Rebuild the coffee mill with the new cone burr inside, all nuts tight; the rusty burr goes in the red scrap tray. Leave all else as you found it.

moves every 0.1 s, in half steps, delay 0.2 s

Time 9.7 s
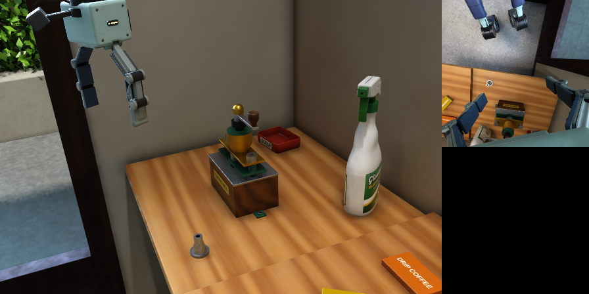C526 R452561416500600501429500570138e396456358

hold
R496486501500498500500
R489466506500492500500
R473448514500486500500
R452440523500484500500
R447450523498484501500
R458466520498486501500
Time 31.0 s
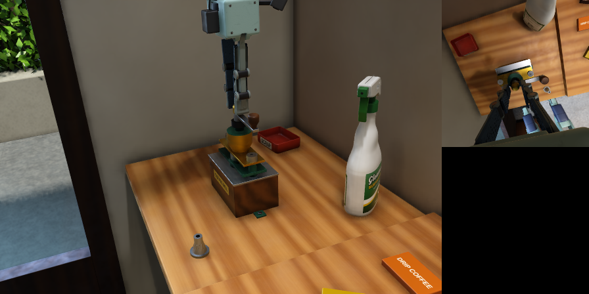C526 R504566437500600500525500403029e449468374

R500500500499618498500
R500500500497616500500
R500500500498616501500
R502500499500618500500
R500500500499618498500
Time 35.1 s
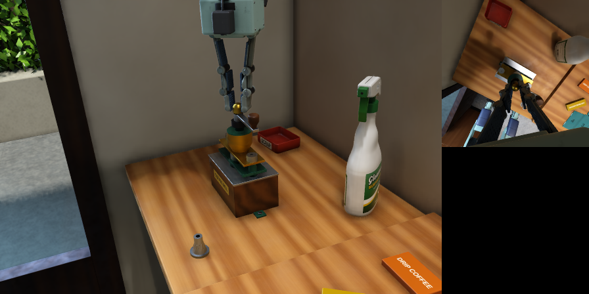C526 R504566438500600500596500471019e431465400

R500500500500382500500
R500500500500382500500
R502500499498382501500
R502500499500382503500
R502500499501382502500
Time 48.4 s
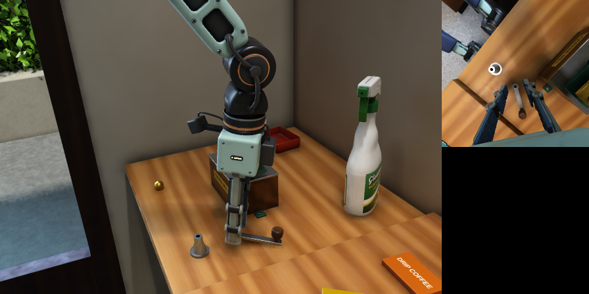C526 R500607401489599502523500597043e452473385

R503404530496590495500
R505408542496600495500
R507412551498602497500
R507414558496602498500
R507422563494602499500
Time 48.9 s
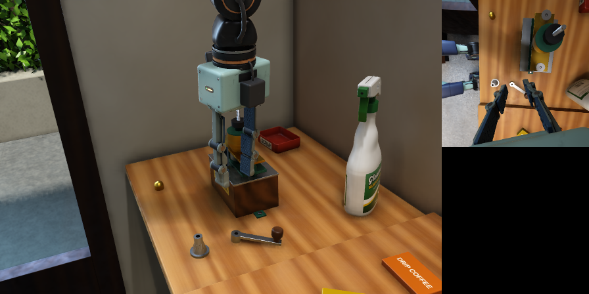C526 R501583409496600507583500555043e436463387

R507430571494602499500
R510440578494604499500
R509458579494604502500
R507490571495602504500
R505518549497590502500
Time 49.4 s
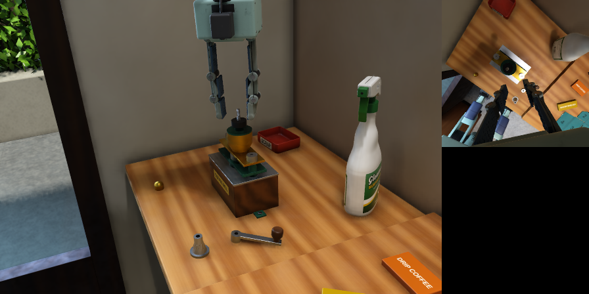C526 R503563428501600503593500463043e426461394

R505542529498566501500
R503550513500536500500
R500540503500514500500
R500522500
R499510498
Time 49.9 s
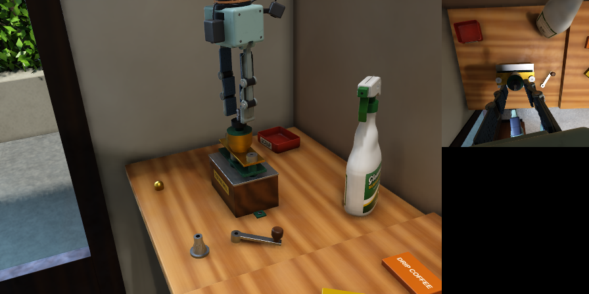C526 R504571438500600500555500416043e429468407

hold
R500500500
hold
R500500500500500500475
hold
hold
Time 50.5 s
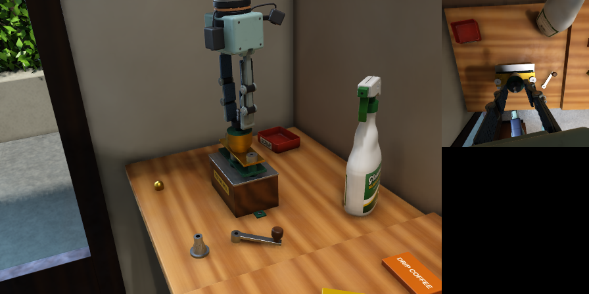C526 R504572438500600500555500416043e429468407

hold
hold
hold
R500500500500488500500
R500500500500452500500
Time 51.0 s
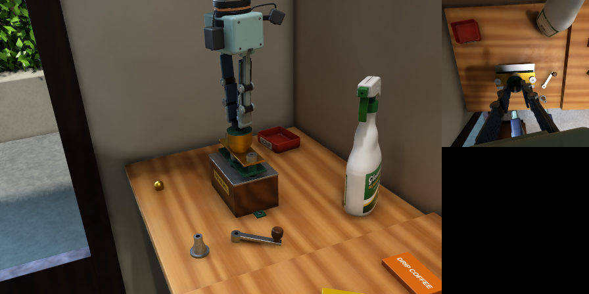C526 R504572437500600500555500416028e429468407

R500500500500414500500
R500500500500394500500
R500500500501384502500
R500500500501380502500
R500500500501382502500
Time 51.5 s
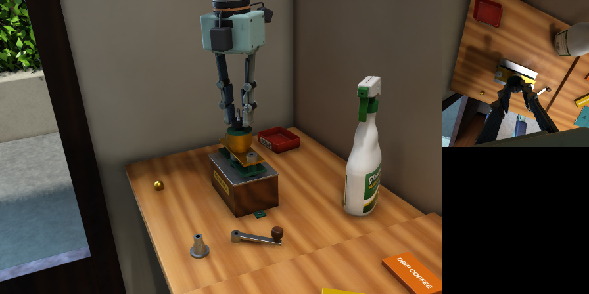C526 R504572438500600500590500457027e431467404

R500500500500384503500
R500502500500382503500
R500502500500382503500
R500502500500384503500
R500502500500384503500
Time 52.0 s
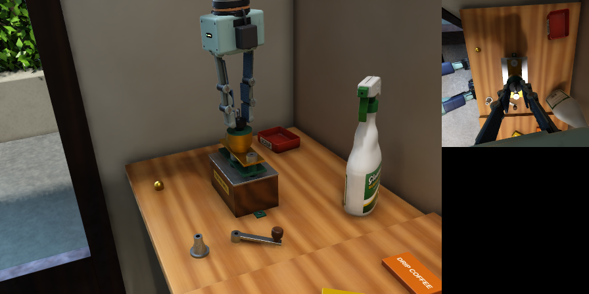C526 R504572437501600500577499563027e434466398

R500502500498382501500
R500502500498382501500
R500502500498382501500
R500502500498382501500
R500502500498384501500
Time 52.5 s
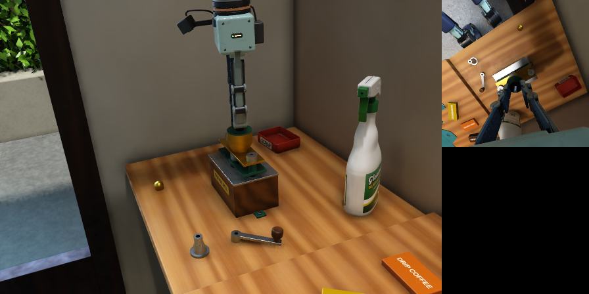C526 R504572437500600501478499598027e438466392

R500502500498382501500
R500502500500382500500
R500502500500382500500
R500502500500380500500
R500502500500380500500
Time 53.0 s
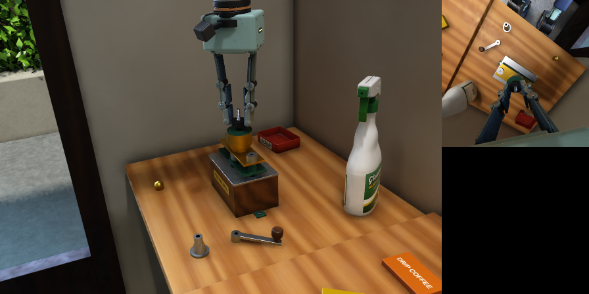C526 R504572437500600500403500524027e442466387

R500502500500384500500
R500502500500382500500
R498502501500382500500
R498502501500382500500
R498502501500380500500
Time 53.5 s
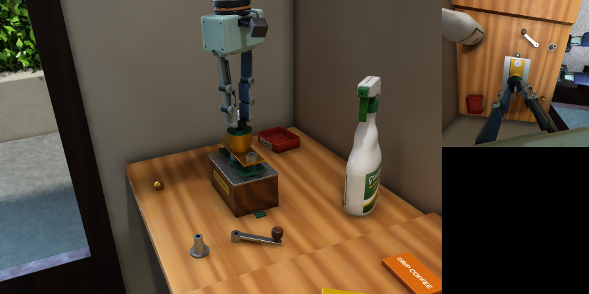C526 R504572437500600500436500423027e446467381

R500502503501382502500
R500502503501386502500
R500502503500390500500
R500502503500410500500e528518471
R500502503500450500500
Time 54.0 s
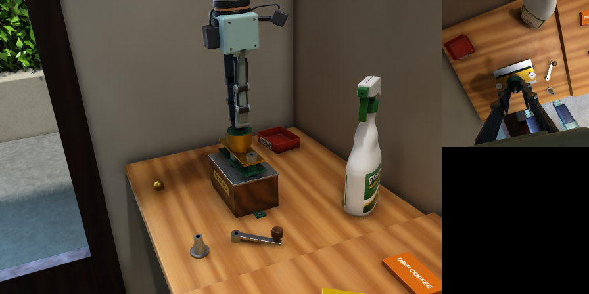C526 R504572437500600500540500408027e451470375

hold
hold
R500502503500500500510
hold
hold
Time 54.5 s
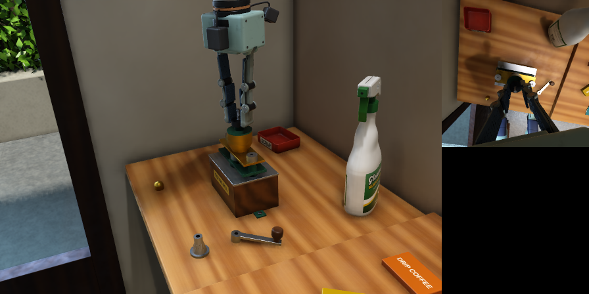C526 R504572437501600500574500433027e455472371

R500500500
R499500498500502500500
R500500500500532500500
R500500500500570500500
R500498500500598500500
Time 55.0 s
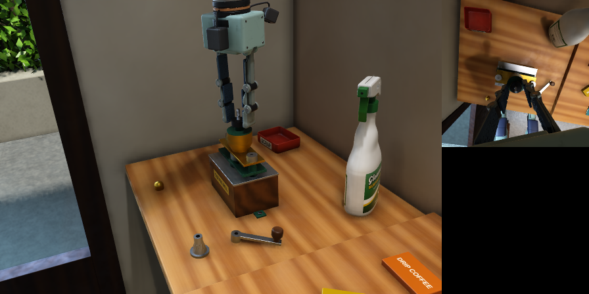C526 R504572438501600500574500432037e455472371

R502498499500612500500
R502500499500618500500
R500500500500616500500
R500500500500618500500
R500500500500616500500
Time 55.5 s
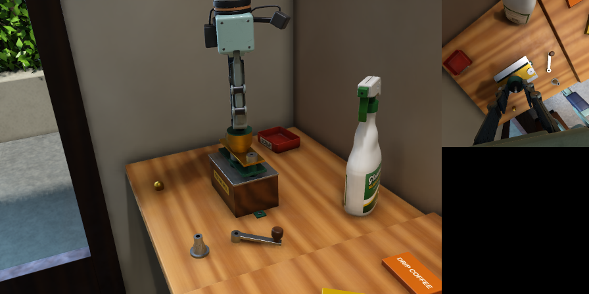C526 R504572437500600500494500400037e450469377

R500500500498616501500
R500500500498618501500
R500500500499618498500
R499500498499618498500
R500500500500620500500
